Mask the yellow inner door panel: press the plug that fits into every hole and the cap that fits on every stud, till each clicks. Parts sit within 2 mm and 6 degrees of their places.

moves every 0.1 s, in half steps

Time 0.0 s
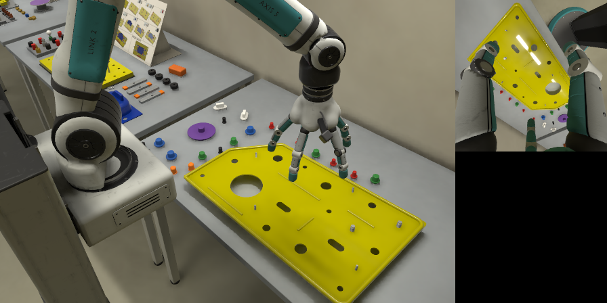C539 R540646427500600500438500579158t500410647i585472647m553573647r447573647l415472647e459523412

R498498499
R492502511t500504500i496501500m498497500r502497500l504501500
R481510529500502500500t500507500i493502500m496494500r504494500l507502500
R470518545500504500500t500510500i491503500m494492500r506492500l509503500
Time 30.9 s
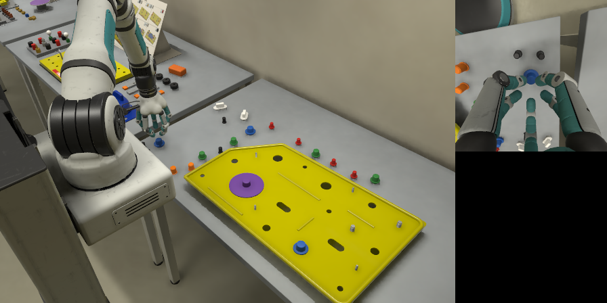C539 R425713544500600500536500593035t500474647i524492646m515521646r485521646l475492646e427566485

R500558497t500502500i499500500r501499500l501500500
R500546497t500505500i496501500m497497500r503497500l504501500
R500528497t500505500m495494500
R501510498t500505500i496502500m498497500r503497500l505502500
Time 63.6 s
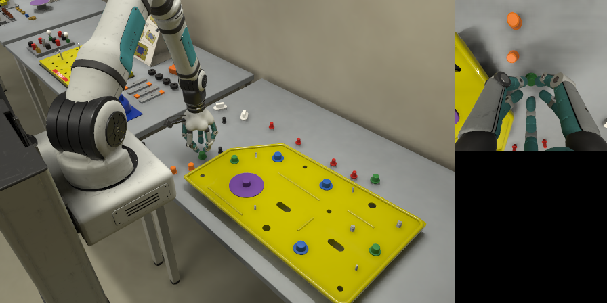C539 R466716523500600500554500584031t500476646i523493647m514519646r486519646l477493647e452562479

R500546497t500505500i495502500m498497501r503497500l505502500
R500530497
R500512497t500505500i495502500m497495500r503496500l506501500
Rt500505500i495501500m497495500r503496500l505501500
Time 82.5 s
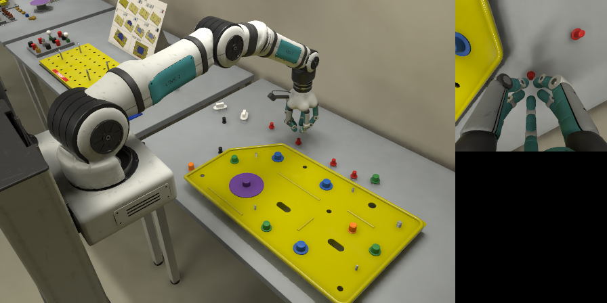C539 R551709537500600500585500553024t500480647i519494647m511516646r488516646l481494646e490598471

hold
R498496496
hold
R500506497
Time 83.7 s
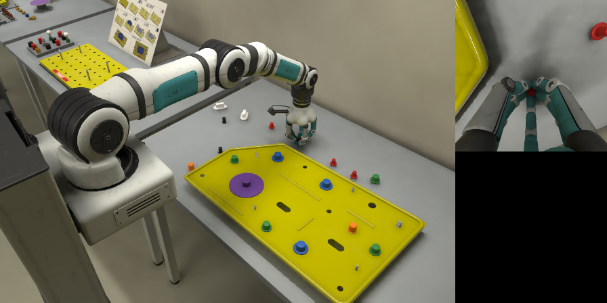C539 R551723537500600500585500553012t500486647i514496647m509511647r492512647l486496647e490612471

R498498496t500504498i494502497m496495497r504495497l507502497
Rt500509494i487504491m491488491r508489491l514505491
R500488497t500512492i483506488m489485488r511485488l518506488
R500468497t500512493i483506489m489485488l518506488
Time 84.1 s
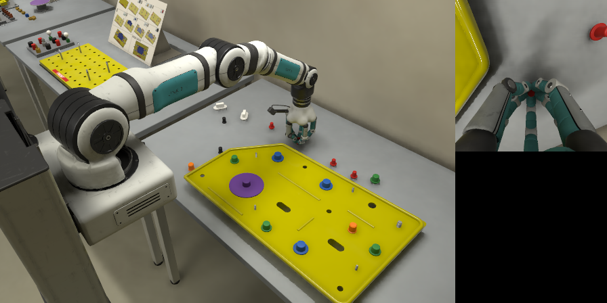C539 R551722537500600500585500553008t500488645i511496646m507510646r493510646l489496646e490611471

R496442495t500513493i482506488m488484487r511485488l519506487
R492416491500498500500
R476410485500496500500
R454428471500496500500t500513492
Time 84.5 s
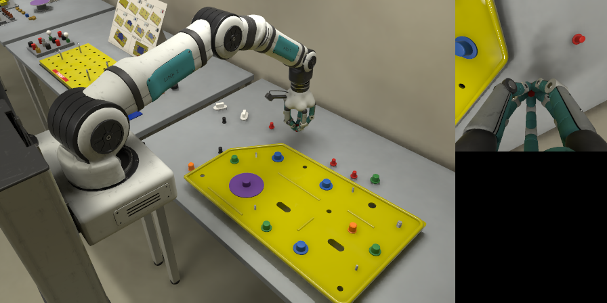C539 R547706535500600500584500555007t500488646i511496646m507510646r493510646l489496646e489593470

R434450458500496500500
R420470451499494502500
R413486446499492502500
R410496443499492502500
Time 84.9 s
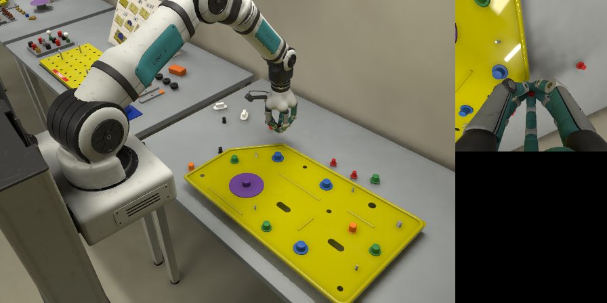C539 R530701525500600500581499559007t500489646i511496645m507510646r493510646l489496646e482570467

R409498445499494502500
R407500444500494500500
R407500444500492500500
R410498443499492502500
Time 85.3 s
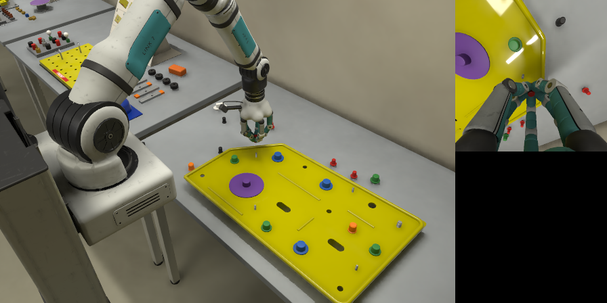C539 R510701513501600500578499563007t500489646i511496645m507510646r493510646l489496646e474557465

R409498445499492502500
R409500445499492502500
R409500445499492502500
R410498443500494500500
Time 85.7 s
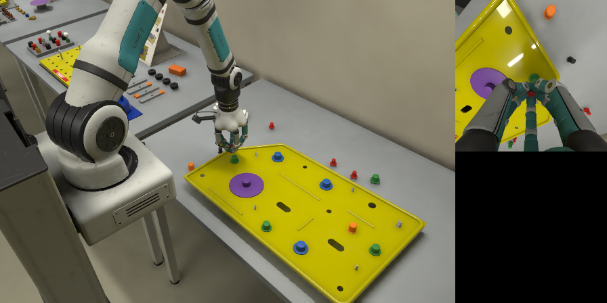C539 R490701502500600500574500567007t500489646i511496645m507510646r493510646l489496646e466548462

R410498443500494500500
R413500446499494502500
R423500453500496503500
R440500463502496501500
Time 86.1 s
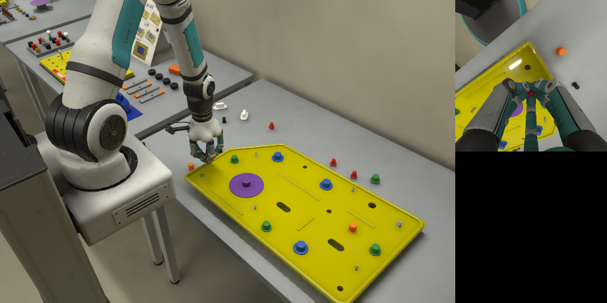C539 R473701492500600500572500570007t500489646i511496645m507510646r493510646l489496646e458543461

R462498474500498500500
R481498486
hold
hold
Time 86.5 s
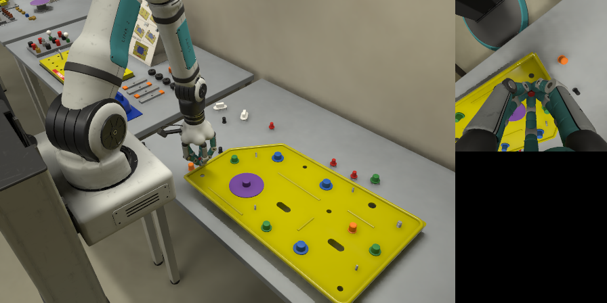C539 R468701489500600500571500570007t500489646i511496645m507510646r493510646l489496646e455541461

R501520498
R501542498
R501546498
R500538497
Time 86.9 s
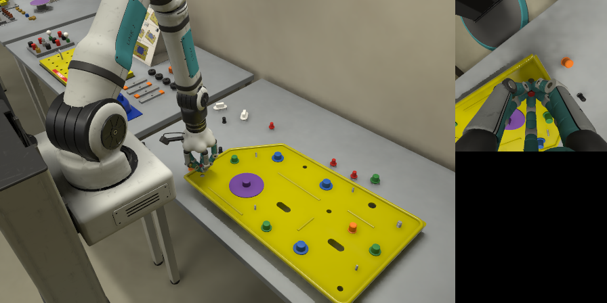C539 R468709489500600500571500570007t500489646i511496645m507510646r493510646l489496646e457547466

R500528497
R500520497m488483487r511484488
R500516497
R500516497
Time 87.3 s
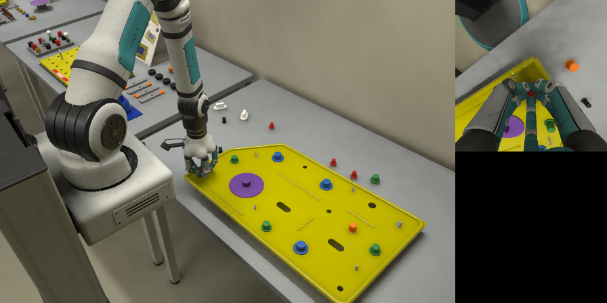C539 R468714489500600500571500570007t500488646i511496645m507509646r493509646l489496646e459552469

R500516497
R500518497i481506487r511484487l519507486
R500520497
hold
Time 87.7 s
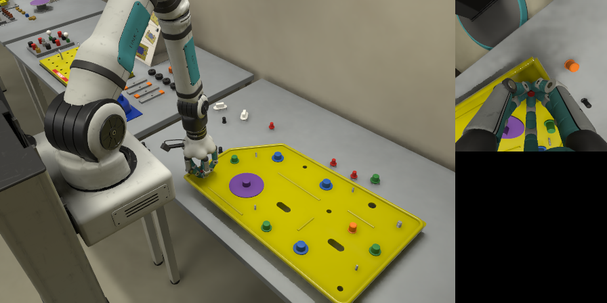C539 R468715489501600500571499570007t500488646i511496645m507509646r493509646l489496646e459552470

hold
R500510497t500507496i490503494m494491494r506492494l510504494
R500502497t500501500i500501500m500500501r501500500l501500500
R500498497t500499500i501500500m501500500r500501500l499500500
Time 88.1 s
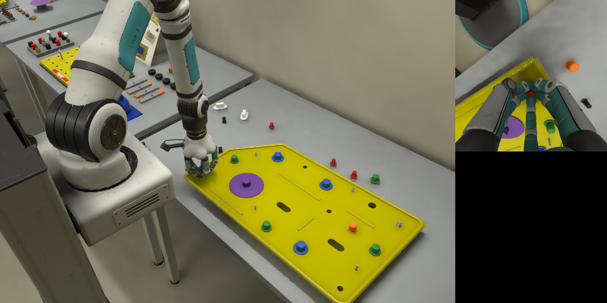C539 R468714489500600500571500570009t500487646i512496646m508510647r492510646l488496646e459552469

R501494496r500499500l500500499
R500480497m500500499r500500499l500500499
R494462501500498500500t500500499i500500499
R476450519500492500500t500496499i503499499m502503499r498503499l496499500
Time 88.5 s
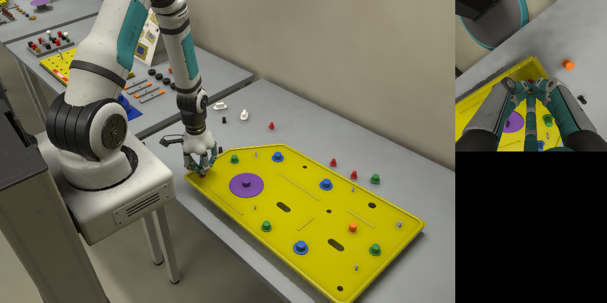C539 R467709490500600500570500571010t500486646i513496645m508510646r492510645l487496646e458549467

R453452540500486500500t500494500i506498500m504505500r496505500l494498500
R436470557500480500500i505498501m504505501r496505501l494498501
R425490564500476500500t500497501i504499501m502504501
R423500567499474502500r499502501
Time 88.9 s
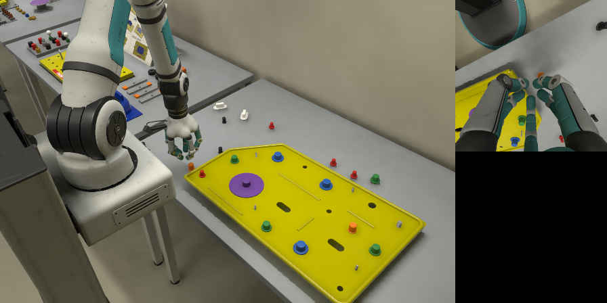C539 R453704503501600500558500581023t500480646i518494646m512516646r488515646l481494646e446545468

R423500567500472503500i501500501
R422500565502472501500
R424500566502472501500
R423502567502472501500
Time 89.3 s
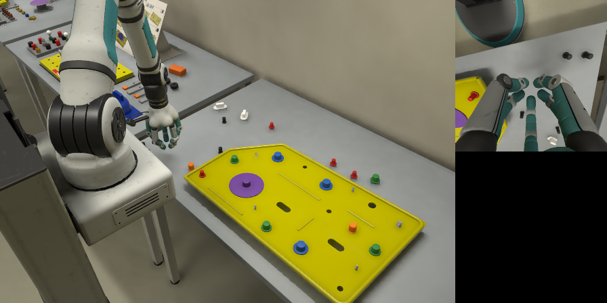C539 R436705518500600500539500592024t500480647i519494647m512516646r488516646l481494646e435549474

R423502567502472501500
R424506566502472501500
R424508566502474501500
R430512561500480500500
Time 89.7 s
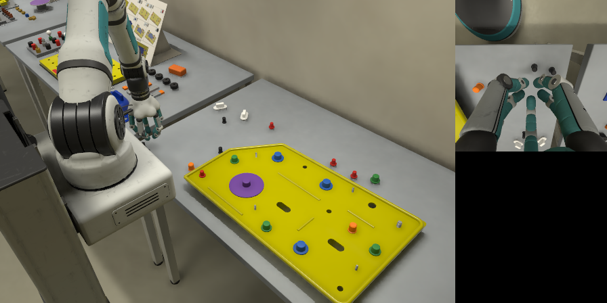C539 R419706533500600500520500598024t500480647i519494647m512516646r488516646l481494646e425556479

R438514554500484500500
R454510538502488501500
R472506521502492501500
R488502509
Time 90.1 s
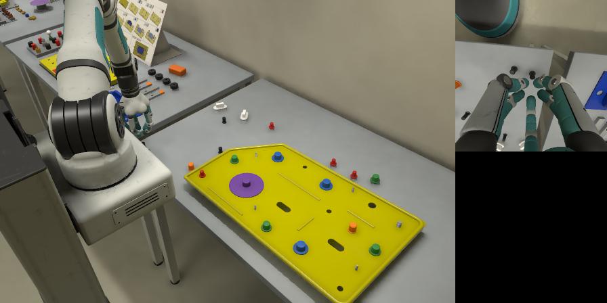C539 R411709541501600500513500599024t500480647i519494647m512516646r488516646l481494646e419562482

hold
hold
R500498497
R500502497
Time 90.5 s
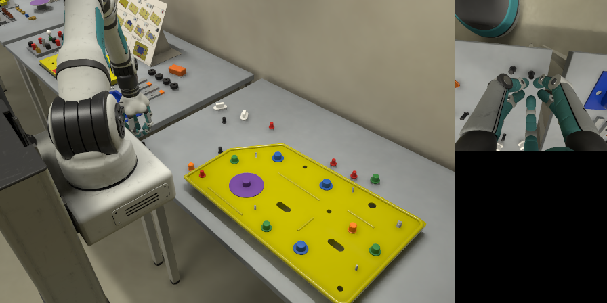C539 R411709541500600500513500599024t500480647i519494647m512516646r488516646l481494646e419563483

R500516497
R500536497
R500554497
R501560498t500502500i498501500m499499500r501499500l501501500
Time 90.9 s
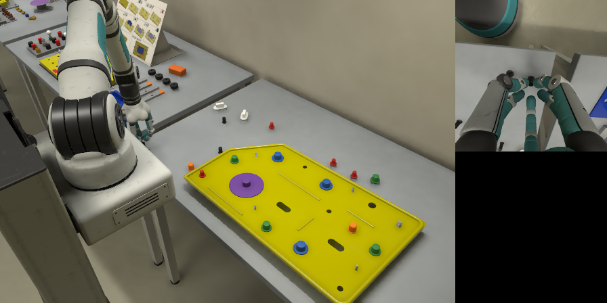C539 R411718541500600500513500599024t500480647i519494647m512516646r488516646l481494646e418568485

R501548498t500505500i495502500m497496500r503496500l504502500
R501530498
R500512497t500505500i495502500m497496500r503496500l505501500
Rt500505500i495501500m497496500r503496500l505501500
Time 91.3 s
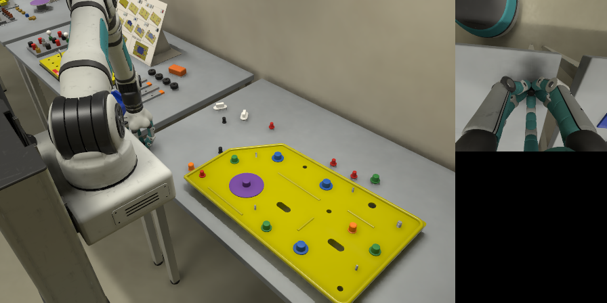C539 R411724542500600500513500599013t500486647i514496647m509512647r491512647l485495647e418575488

R500498497t500501499i498500499m499499499r501499499l502500499
Rt500506497i490503495m495492495r506492495l509503495
R500494497t500511493i484505489m491487490r510486489l515505490
R500478497t500514492i480507487m489484488r512484487l518506488
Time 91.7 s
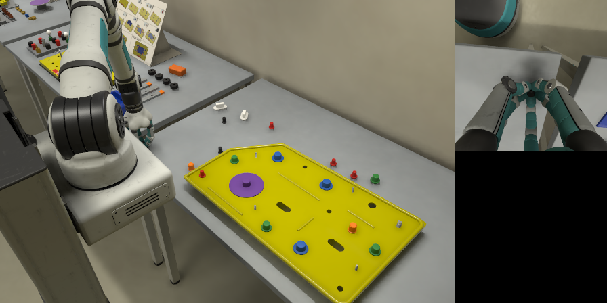C539 R411724541500600500513500599008t500488645i511496646m507509645r492510646l488497645e418574488

R500456497
R505426494500502500500i481506487m489486489
R512406487500506500500l518504489
R532414467500508500500
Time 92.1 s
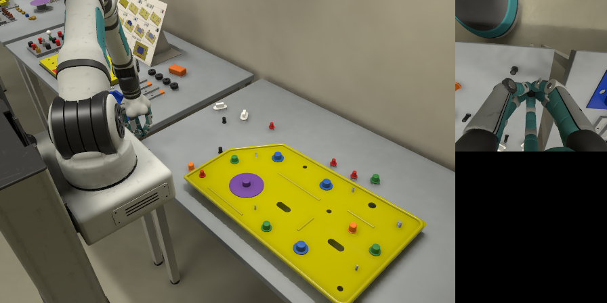C539 R413708540500600501515499599007t500489645i511496646m507509645r492509645l488497645e420563483

R554436448500510500500l518503489
R569462434499512502500
R575482429497512500500
R579494427498512499500
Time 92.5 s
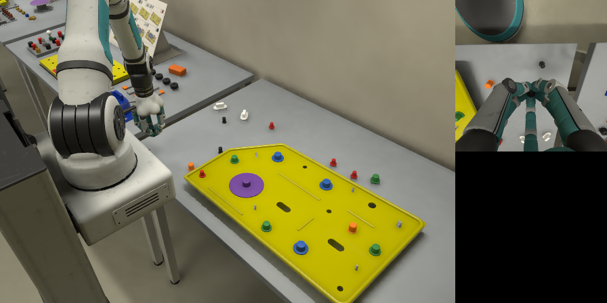C539 R428701526500600500524500597007t500489645i511496646m507509645r492509645l489497645e428550475

R579498427501512498500
R579500424500514500500
R579500424498514499500
R579498424498514499500
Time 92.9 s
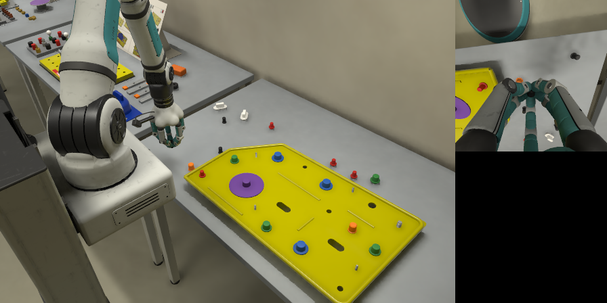C539 R443701512500600500533500595007t500489645i511496646m507509645r492509645l489496645e438545470

R579500424500516500500
R577500425500516500500r513486488
R577498425498516499500
R577498425500514497500
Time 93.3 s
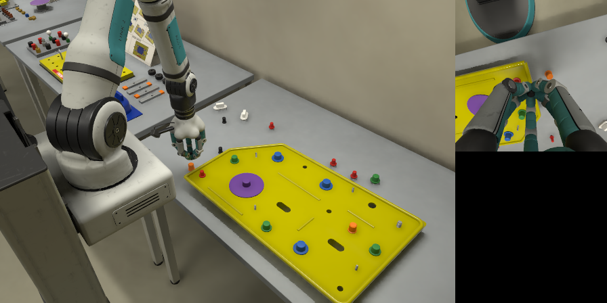C539 R463701494499600500545500589007t500489645i511496646m507509645r493509645l489497645e450542463

R579500424500514497500
R579500424498516499500
R579498424500514500500
R579498427501514498500
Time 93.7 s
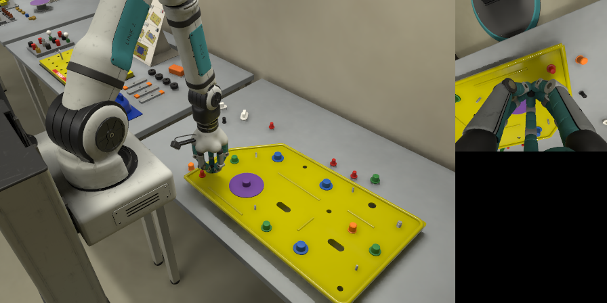C539 R480701478499600501554500584007t500489645i511496646m507509645r493509645l489497645e462541455

R579500424498514499500t500513492m489487489l518502489
R580500425498512499500
R579500427498510499500
R576498427498510499500
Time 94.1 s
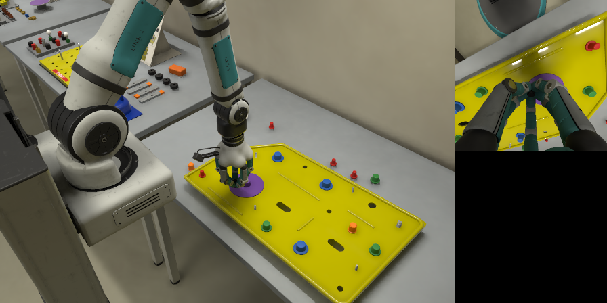C539 R497701462499600500562500579007t500489645i511496646m507509645r493509645l489496645e474541445

R573498432498510499500
R558498446500508497500
R541500461
R523500479500502500500
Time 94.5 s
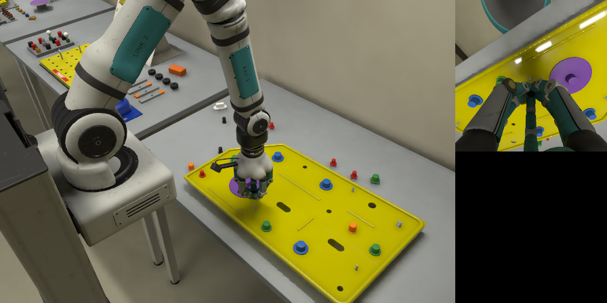C539 R508701451500600500565500576007t500489645i511496646m507509645r493509645l489496645e481541436

hold
R498498499498500499500
Ri481507486r513487489l517504489
hold
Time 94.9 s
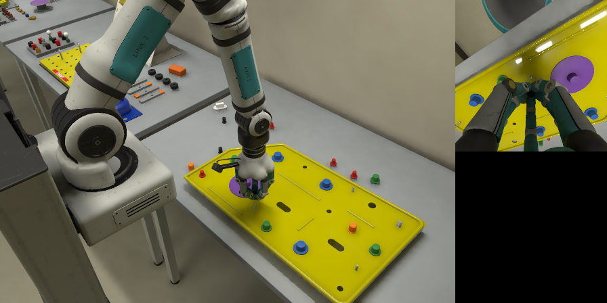C539 R508701451500600500565500576007t500489645i511497646m507509645r493510645l489496645e482541436

R500500497
R501510498
R501520498
R500526500
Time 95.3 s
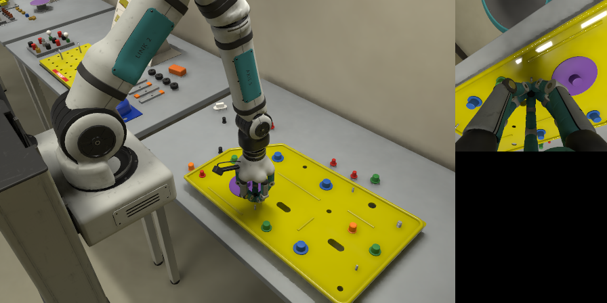C539 R509705451500600500565500576007t500489645i511497646m507509645r493510645l489496645e483543437

R500528500
R498526496
R498522496
R500520497
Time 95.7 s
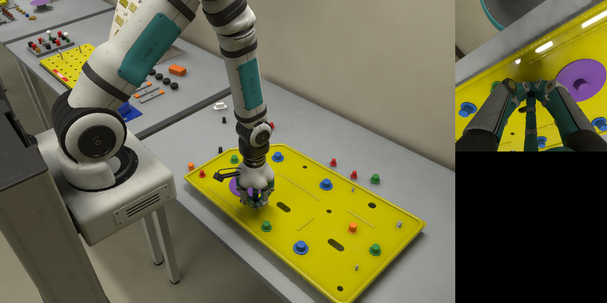C539 R508710451500600500565500576007t500489645i511497646m507509645r493510645l489496645e487548439

R498520499i481505487m490487490r514486488
R501520498
R500518497
R500516497
